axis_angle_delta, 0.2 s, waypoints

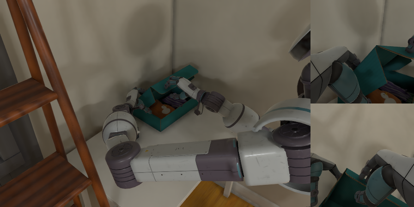R 734 -138 242, 83 3 -55, 55 2 83, 34, tips 22 31 153, 30 85 154, 5 85 155. L 851 -68 158, -5 -77 -64, -78 43 -46, 109, tips 21 6 153, 30 -123 155, 6 -123 155. Base. Camera 7 776 999, 55 -60 -58, -74 -67 -1

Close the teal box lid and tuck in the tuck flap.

right position: 0.1 0.0 0.0; rotation: 0.77 0.42 0.49 0.1; gripper: 3.4; thumb: 0.0 -0.1 0.0; index: 0.0 0.0 0.1; middle: 0.1 0.0 -0.1
left position: 0.3 0.1 0.0; rotation: 0.09 0.08 -0.99 4.0; thumb: 0.0 0.0 0.0; index: 0.0 0.0 0.0; middle: 0.0 0.0 0.0
